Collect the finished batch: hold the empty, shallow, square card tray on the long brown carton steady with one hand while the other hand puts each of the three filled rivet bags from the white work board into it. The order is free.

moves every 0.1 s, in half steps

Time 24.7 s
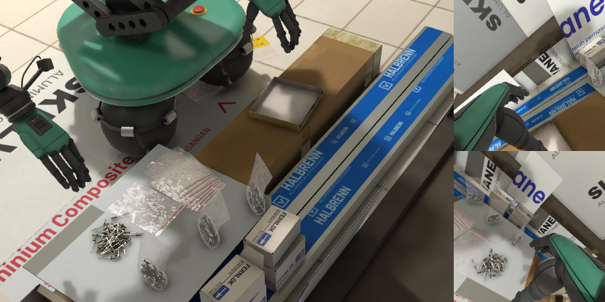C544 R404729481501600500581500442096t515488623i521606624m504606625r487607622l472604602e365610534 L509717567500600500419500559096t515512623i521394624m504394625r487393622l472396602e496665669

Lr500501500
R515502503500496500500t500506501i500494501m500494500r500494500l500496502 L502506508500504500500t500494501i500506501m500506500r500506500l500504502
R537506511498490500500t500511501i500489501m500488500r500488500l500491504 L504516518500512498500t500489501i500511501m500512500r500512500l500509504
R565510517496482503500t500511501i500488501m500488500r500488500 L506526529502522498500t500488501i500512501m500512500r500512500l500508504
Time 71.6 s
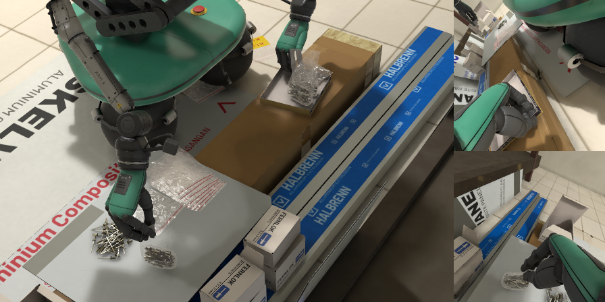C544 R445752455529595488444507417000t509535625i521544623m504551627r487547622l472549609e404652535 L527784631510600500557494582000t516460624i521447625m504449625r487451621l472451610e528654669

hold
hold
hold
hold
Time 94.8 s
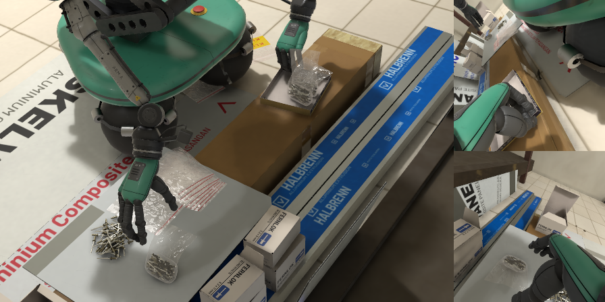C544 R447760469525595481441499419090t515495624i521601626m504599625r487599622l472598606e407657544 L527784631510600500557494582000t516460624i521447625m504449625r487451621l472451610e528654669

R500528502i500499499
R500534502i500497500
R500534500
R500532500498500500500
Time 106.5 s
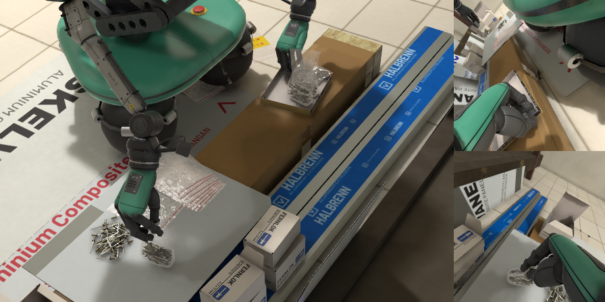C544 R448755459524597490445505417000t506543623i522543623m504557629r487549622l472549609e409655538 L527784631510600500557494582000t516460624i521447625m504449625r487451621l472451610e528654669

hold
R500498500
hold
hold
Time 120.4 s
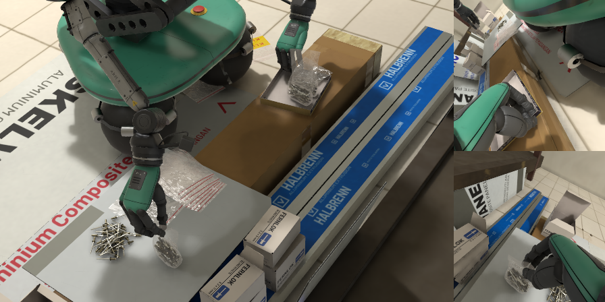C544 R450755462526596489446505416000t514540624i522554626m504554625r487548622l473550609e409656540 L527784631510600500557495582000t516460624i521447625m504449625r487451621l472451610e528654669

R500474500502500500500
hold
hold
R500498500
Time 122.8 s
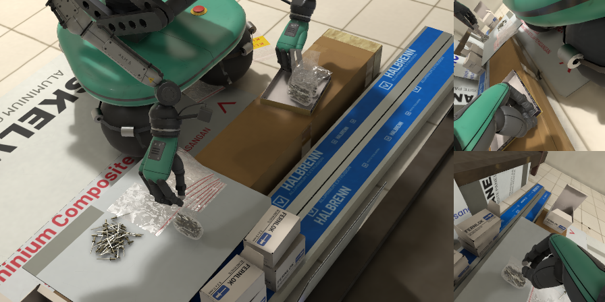C544 R459753479526596494447509416000t516542623i522557626m504552624r487548622l473550609e402647530 L527784631509600500557494582000t516460624i521447625m504449625r487451621l472451610e528654669

R548496594508498500500e506518519
R548496594508498500500e510520520
R547498596508498498500e513522524
R548496594506498499500e516522525
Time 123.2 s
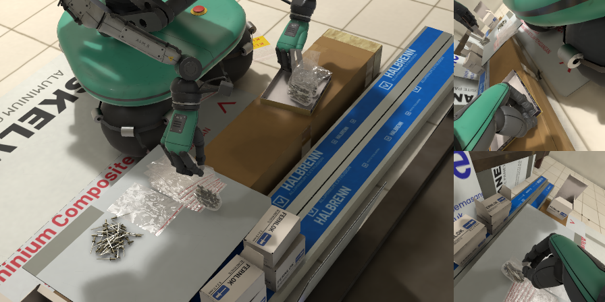C544 R470752503527596500448515416000t516543623i522556626m504553624r487548622l473550609e403650534 L527784631510600500557494582000t516460624i521447625m504449625r487451621l472451610e528654669

R548496594506498499500e520524528
R548496594506498499500e525524530
R548496594506498499500e527524531
R548496594508498500500e529526533
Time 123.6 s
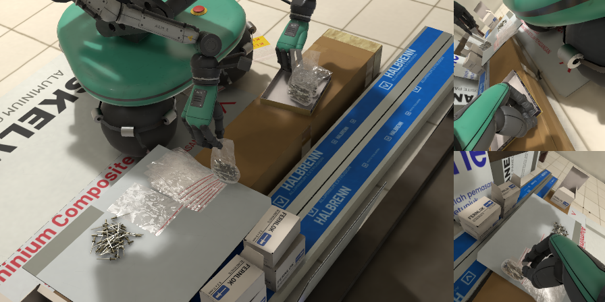C544 R481752523527596505449518416000t516543623i522556626m504553624r487548622l473550609e408655540 L527784631509600500557495582000t516460624i521447625m504449625r487451621l472451610e528654668

R546496594508498500500e532526536
R546496593506498499500e535522538
R548496594506498499500e539520539
R548496594506498499500e542520542
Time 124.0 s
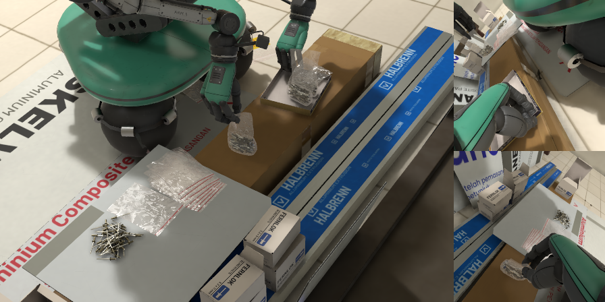C544 R491751543527596510450523416000t515542623i522556626m504555625r487548622l473550609e415660549 L527784631510600500557494582000t516460624i521447625m504449625r487451621l472451610e528654669

R546496594508498498500e544518544
R546496594508498498500e546516543
R546496593508498500500e548514545
R546498591508496500500e553510538
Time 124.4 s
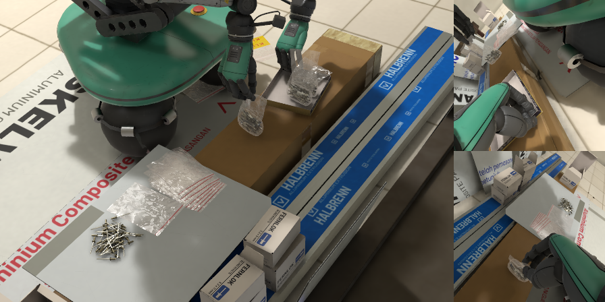C544 R501751564527595516452527417000t515543623i522558627m504553624r487548622l473550609e424664558 L527784631509600500557495582000t516460624i521447625m504449625r487451621l472451610e528654669

R542498583e552506534
R539498578504498499500e549502539
R538500576e551500538
R538502574502500500500e558494533
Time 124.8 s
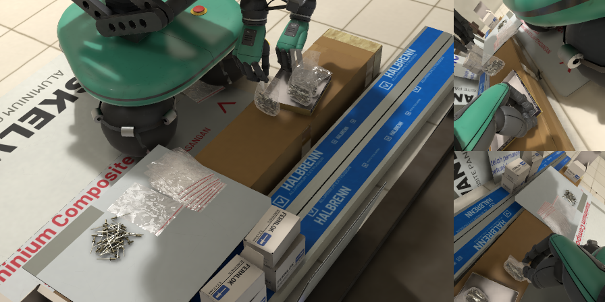C544 R508751579527595518453529417000t515543623i522558627m504554625r487548622l473550609e434664566 L527784631510600500557494582000t516460624i521447625m504449625r487451621l472451610e528654669

R535504570502500500500e561490526
R532504563504500499500e559486520
R522512548e555486517
R515522532e548486516
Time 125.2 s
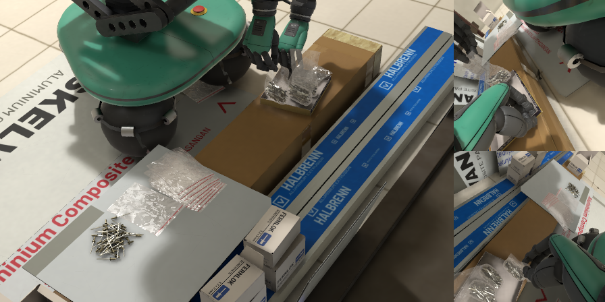C544 R515754593527594520453531417000t515543623i522557627m504554625r487548622l473550609e447662571 L527784631510600500557494582000t516460624i521447625m504449625r487451621l472451610e528654668

R508530519e542488516
R504532509e538486515
R501532506e536486515
R502524502e530488514
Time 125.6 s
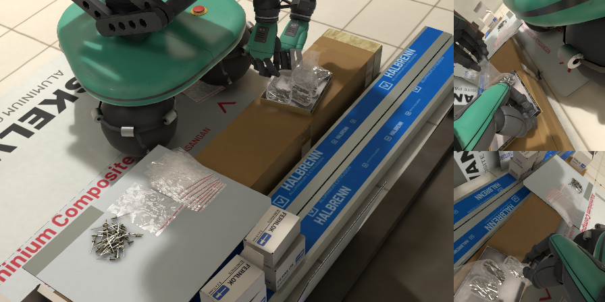C544 R516760595527594520453531418000t514542623i522557626m504555625r487548622l473550609e455659575 L527784631510600500557495582000t516460624i521447625m504449625r487451621l472451610e528654668

Re516494509
hold
R498498500
hold
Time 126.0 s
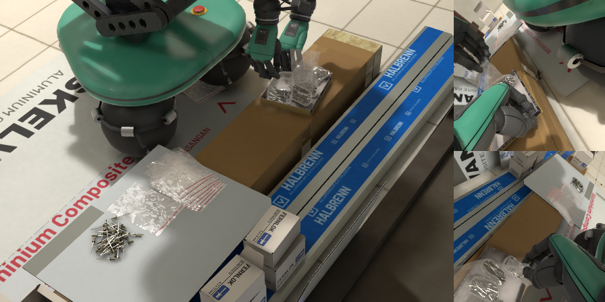C544 R516762595527594520453531418000t514542623i522557626m504555625r487548622l473550609e456658576 L527784631510600500557495582000t516460624i521447625m504449625r487451621l472451610e528654668

hold
hold
hold
hold
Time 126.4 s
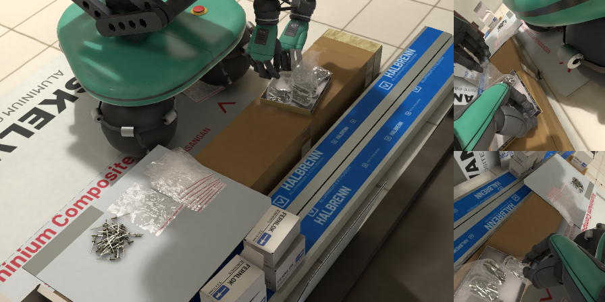C544 R516762595527594520453531418000t514542623i522557626m504555625r487548622l473550609e456658576 L527784631510600500557495582000t516460624i521447625m504449625r487451621l472451610e528654668

hold
hold
hold
hold
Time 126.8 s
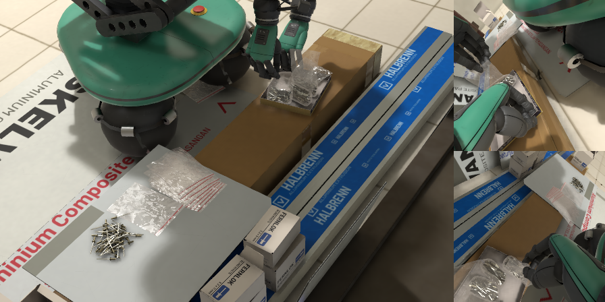C544 R516762595527594520453531418000t514543623i522557626m504555625r487548622l473550609e456658576 L527784631510600500557495582000t516460624i521447625m504449625r487451621l472451610e528654668

hold
hold
Re515494493
R500500500e524490487
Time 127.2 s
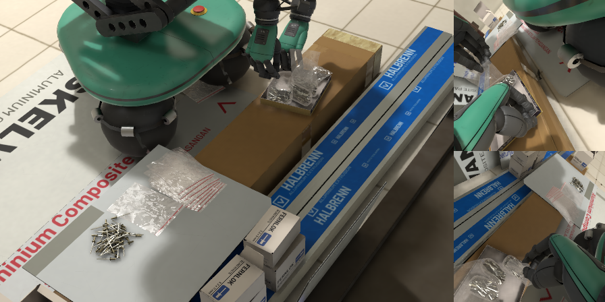C544 R516762595527594520453531418000t514543623i522557626m504555625r487548622l473550609e457658575 L527784631510600500557494582000t516460624i521447625m504449625r487451621l472451610e528654668

Re525490484
R500498500e524490487
Re522488489
R503500504
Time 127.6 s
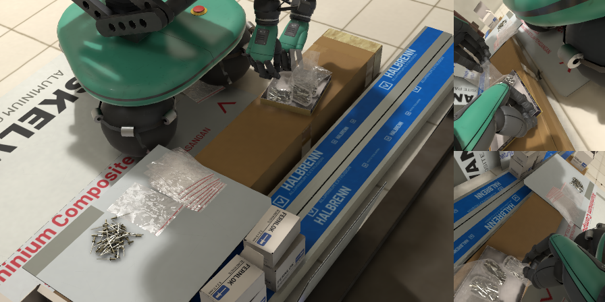C544 R516762595527594520453531418000t514543623i522557626m504555625r487548622l473550609e462655572 L527784631510600500557494582000t516460624i521447625m504449625r487451621l472451610e528654668

R508506509
R513508512
R513506514
R508504511
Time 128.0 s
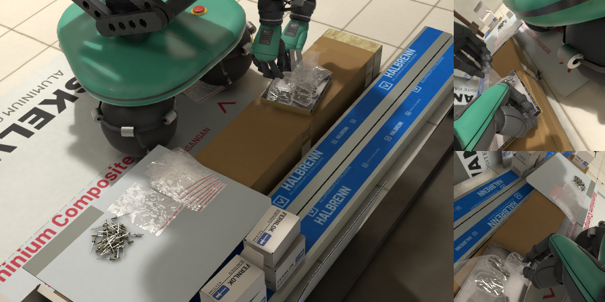C544 R519764598527594520453531418000t514543623i522557626m504555625r487548622l473550609e465653579 L527784631509600500557495582000t516460624i521447625m504449625r487451621l472451610e528654668

hold
hold
hold
hold
Rt503509497i498489496l499501500
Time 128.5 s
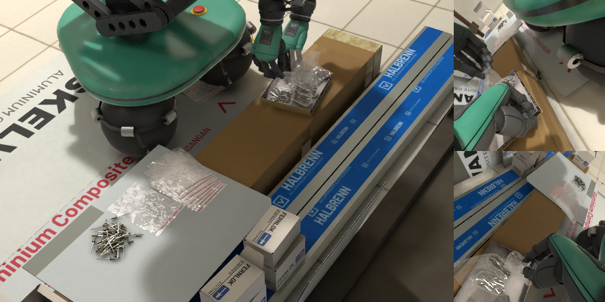C544 R519764598526594520453531418000t514543623i522557626m504555625r487548622l473550609e465652582 L527784631510600500557494582000t516460624i521447625m504449625r487451621l472451610e528654668

R498500500t502503499i499494498m500500499r500505500l499505501
Rt502494501i499501499m500505500r501506499l499509500
Rt502490502i499505499m500506500r500510500l500511500
Rt502489502i499506499m500506501r500508500l500507500
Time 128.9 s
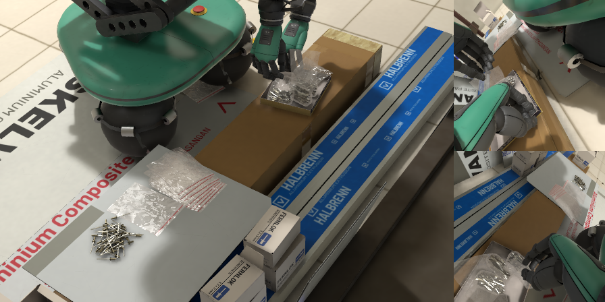C544 R519764598526594520453531418008t515536624i521559625m504560625r488556621l472560609e465652582 L527784631510600500557494582000t516460624i521447625m504449625r487451621l472451610e528654668

Rt500493501i500505500r500508500l501506500
Rt500497500
hold
R500490500t500497500i500503500m500504500r500504500l500504500
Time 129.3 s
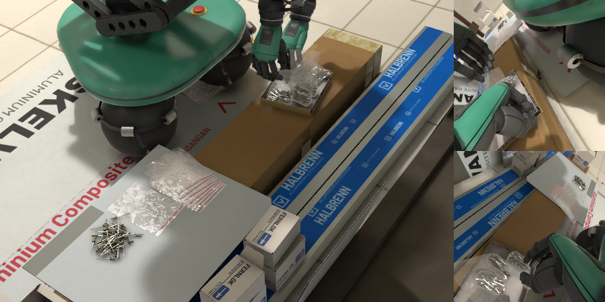C544 R519764598526594520453531418016t515531624i521562625m504562625r488562621l473564609e465652582 L527784631510600500557495582000t516460624i521447625m504449625r487451621l472451610e528654668

R502472502t500491500i500509500m500509500r500509500l500509500
R503454504t500487500i500513500m500513500r500513500l500511500
R502442502t500490500i500510500l500510500e476518444
R502438489498496500500t500499500i499500500m501500500r500500501l500501500e471518449
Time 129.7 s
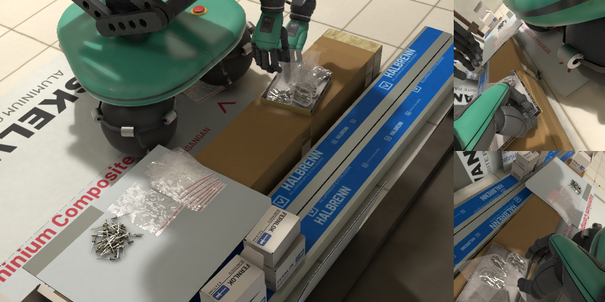C544 R520754599526594520453531417040t515520625i521574625m504574626r488575621l473576609e462655572 L527784631509600500557495582000t516460624i521447625m504449625r487451621l472451610e528654668

R496446470496490503500t500498500i500502500m500502500r500502500l500503500e472512445
R487454450493484504500t500493500i500507500m500507500r500507500l500507500e467510441
R477460427491480506500t500487500i500513500m500513500r500512500l500513500e461508431
R472462414489478508500i500510500r500510500e463500422
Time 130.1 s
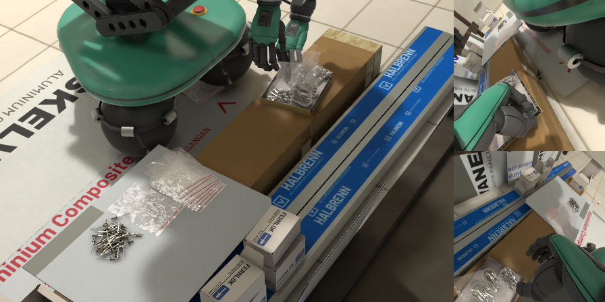C544 R517744586521596518462525411055t515512625i521582625m504582626r488582622l472586610e455657558 L527784631510600500557495582000t516460624i521447625m504449625r487451621l472451610e528654669

R471464412489478508500e469490421
R474470424491480506500e475484430
R479478441493484506500
R486486462495490505500
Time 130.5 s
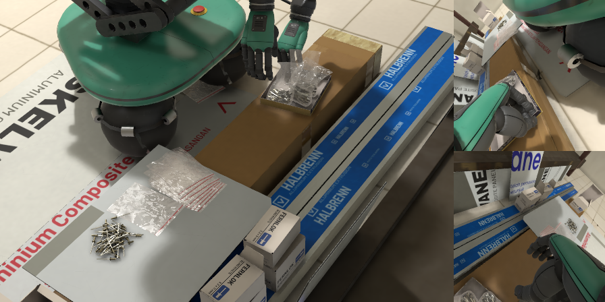C544 R512738571514598515474518405062t515508625i521585625m504585626r488586622l473588609e449655543 L527784631510600500557494582000t516460624i521447625m504449625r487451621l472451610e528654669

R494492483
R497498495
hold
hold
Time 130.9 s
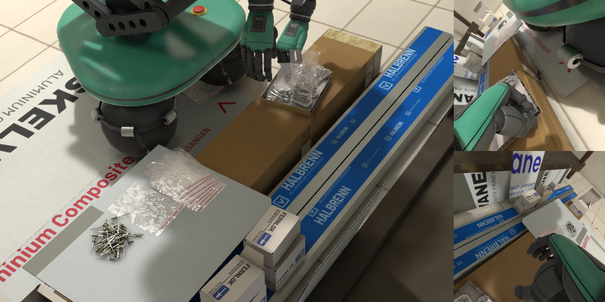C544 R511738570513598514474517405062t515508625i521585625m504585626r488586622l473588609e449654541 L527784631510600500557495582000t516460624i521447625m504449625r487451621l472451610e528654669

hold
hold
hold
hold
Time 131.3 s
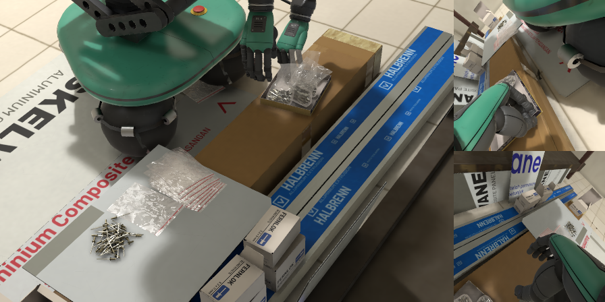C544 R511738570513598514474517405062t515508625i521585625m504585626r488586622l473588609e449654542 L527784631510600500557494582000t516460624i521447625m504449625r487451621l472451610e528654669

hold
hold
hold
hold
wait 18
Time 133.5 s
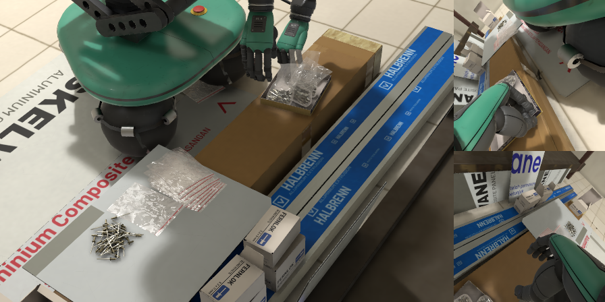C544 R511738570513598514474517405062t515508625i521585625m504585626r488586622l473588609e449654542 L527784631510600500557494582000t516460624i521447625m504449625r487451621l472451610e528654669

hold
hold
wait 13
Rt500496500i500504500m500505500r500504500l500503499 Lt501488495i499507497
Rt500490500i500510500m500510500r500510500l500508497 Lt500495497i500501499m500498499r500496500l499495500
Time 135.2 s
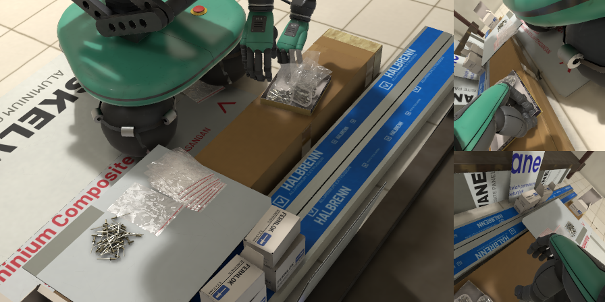C544 R511738570513598514474517405064t515507625i521586625m504586626r488587622l473589609e449654542 L527784631510600500557494582000t516459624i521447625m504449625r487451621l472451610e528654669

Rt500485500i500515500m500515500r500515500l500511495 Lt500505500i500493500m500491500r499489501l499490500
Rt500483499i500516499m500517500r500516500l500512495 Lt499510501i500490501r500489500l500486500
Rl499509495 Lt499511501i500490500m500490501r501492500l500490500
Ri500505499r500506500 Li500495500r501494500l500494500
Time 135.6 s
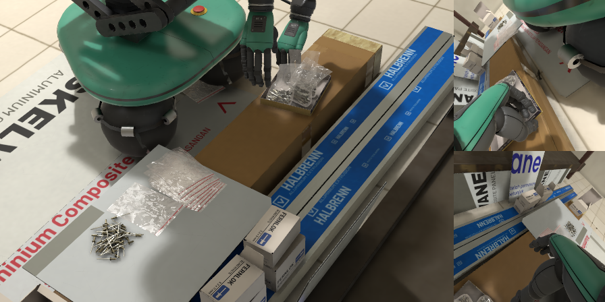C544 R511738570513598514474517405096t515491624i521603625m504603626r488603622l473601604e449654542 L527784630509600500557495582011t515466624i521439626m504441625r487441621l472439610e528654669

Rl500502499 Lt500503500l500496500
Rl500499501
hold
Rl500501500
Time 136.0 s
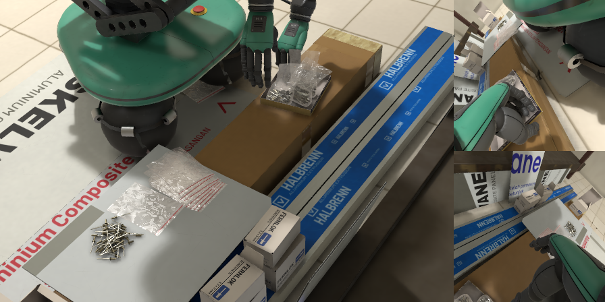C544 R511738570513598514474517405096t515488623i521605624m504607626r488607622l472603603e449654542 L527784631510600500557494582020t515471624i521436625m504436626r487436622l472434610e528654669

hold
hold
hold
hold
L500492502i500499500m500499500r500499500l500499500
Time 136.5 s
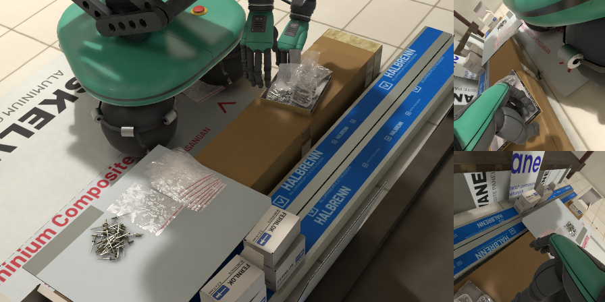C544 R511738570513598514474517405096t515488623i521605624m504607626r488607622l472603603e449654542 L527784631510600500557494582020t515471624i521436625m504436626r487436622l472434610e528654669

L501478504
L504464507r500499500
L506458511
L514456519t500504500i500496500m500496500r500495500l500496500
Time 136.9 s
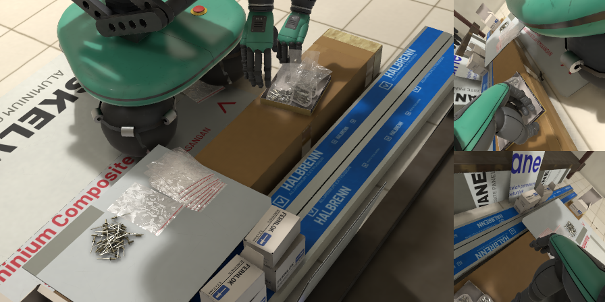C544 R511738570513598514474517405096t515488623i521605624m504607626r488607622l472603603e449654542 L528779632510600500556494582021t515471624i521435625m504435626r487435622l472433610e535648675

L525452533t500510500i500491500m500490500r500490500l500490500
L532446544t500504500i500497500m500497500r500496500l500496500
L536438544t500507500i500494500m500494500r500494500l501494499
L537430539t500509500i500491500m500491500r500492500l501492499
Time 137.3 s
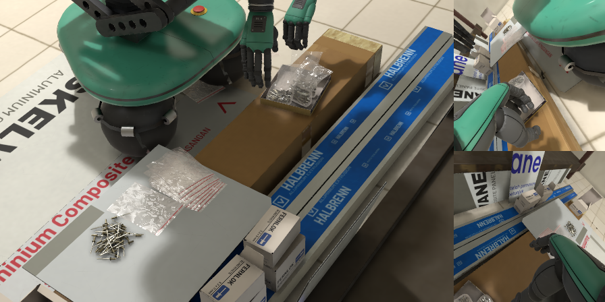C544 R511738570513598514474517405096t515488623i521605624m504607626r488607622l472603603e449654542 L533768639510600500557494582033t515477625i521430625m504429626r487428622l472426610e543637685

L536426533t500515500i500485500m500485500r500487500l500486500
L530432528t500517500i500483500m500484500r500483500l500486500
L523448520t500518500i500483500m500483500r500483500l500487498
L515468513t501515500i500483500m500482499r500483500l500488495
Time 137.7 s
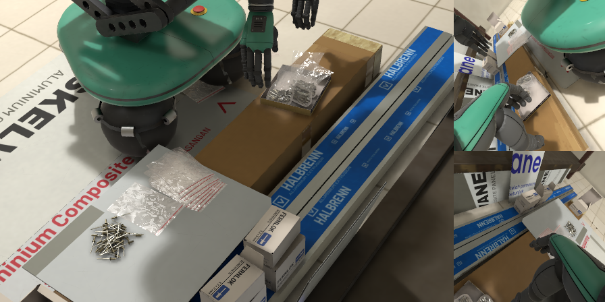C544 R511738570513598514474517405096t515488623i521605624m504607626r488607622l472603603e449654542 L541752646510600500556494582072t515496625i521409625m504410626r487409622l472409608e548624693

L506486507t500516498i500488499m500484499r500487500l500487494
Lr500492500
Li500495499r500494499
hold
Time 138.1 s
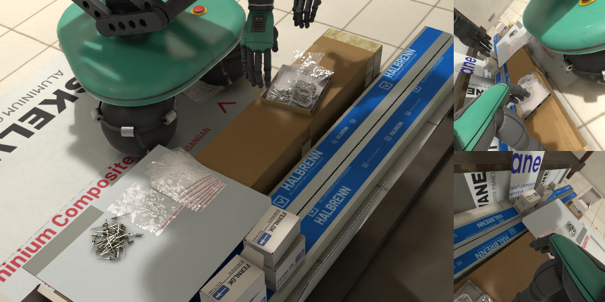C544 R511738570513598514474517405096t515488623i521605624m504607626r488607622l472603603e449654542 L541750647510600500557494582096t515511623i521398625m504395625r487396622l472397603e548622694

hold
Lr500499500
hold
L500498500
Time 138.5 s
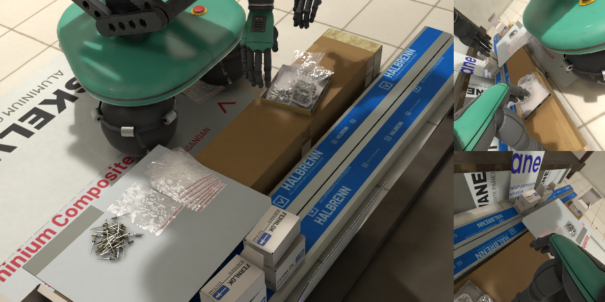C544 R511738570513598514474517405096t515488623i521605624m504607626r488607622l472603603e449654542 L541750647510600500557494582096t515512623i521394624m504394625r487393621l472396602e548622694

hold
hold
hold
hold
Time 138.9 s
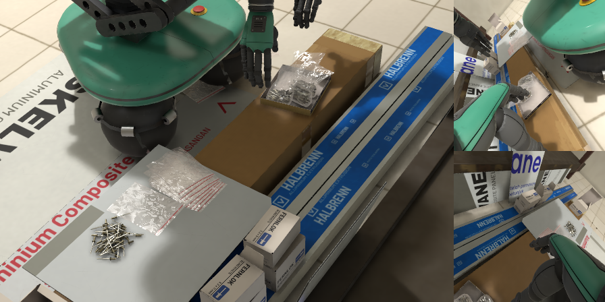C544 R511738570513598514474517405096t515488623i521605624m504607626r488607622l472603603e449654542 L541750647510600500557494582096t515512623i521394624m504394625r487393621l472396602e548622694

hold
hold
hold
hold
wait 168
done
